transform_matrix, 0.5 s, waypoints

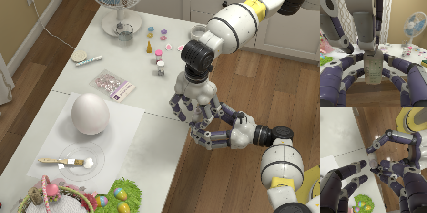R 803 149 180, 0 0 -100, -92 39 0, 46, tips 29 -36 234, 29 36 234, -29 35 234, -29 -35 234. L 787 122 104, 97 -21 -14, -21 -98 0, 56, tips 30 40 234, 29 -42 234, -29 -42 234, -29 41 234. Camera 701 1245 1670, 13 -59 -79, -98 -18 -3
right matrix: -0.385 -0.923 -0.001 0.803 -0.923 0.385 0.004 0.149 -0.004 0.003 -1.000 0.180; gripper: 0.046; thumb: 0.029 -0.036 0.234; index: 0.029 0.036 0.234; middle: -0.029 0.035 0.234; ring: -0.029 -0.035 0.234
left matrix: 0.133 -0.209 0.969 0.787 -0.027 -0.978 -0.207 0.122 0.991 0.001 -0.135 0.104; gripper: 0.056; thumb: 0.030 0.040 0.234; index: 0.029 -0.042 0.234; middle: -0.029 -0.042 0.234; ring: -0.029 0.041 0.234

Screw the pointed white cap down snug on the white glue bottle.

right matrix: -0.385 -0.923 -0.001 0.796 -0.923 0.385 0.004 0.135 -0.004 0.002 -1.000 0.256; thumb: 0.029 -0.036 0.235
left matrix: 0.132 -0.209 0.969 0.791 -0.027 -0.978 -0.208 0.129 0.991 0.001 -0.135 0.105; gripper: 0.042; thumb: 0.029 0.014 0.225; index: 0.029 -0.002 0.221; middle: -0.029 -0.002 0.219; ring: -0.029 0.005 0.222
